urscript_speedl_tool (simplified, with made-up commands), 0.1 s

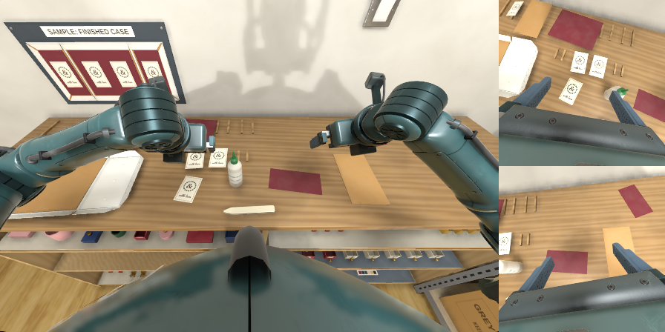R 219 299 354, 2 77 63, 99 -10 9, 110. L -150 295 324, -14 78 61, 99 11 9, 110. Base. Head 0 48. Camera 488, 0 74 67, 100 0 0

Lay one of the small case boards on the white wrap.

right: speedl(in_tool([0.000, 0.000, 0.000, 0.00, 0.00, 0.00]), a=5)
right: rq_move(0)
left: speedl(in_tool([0.000, 0.000, 0.000, 0.00, 0.00, 0.00]), a=5)
left: rq_move(0)
set_base([0.000, -0.142, 0.00])
set_head([0.00, 0.00])
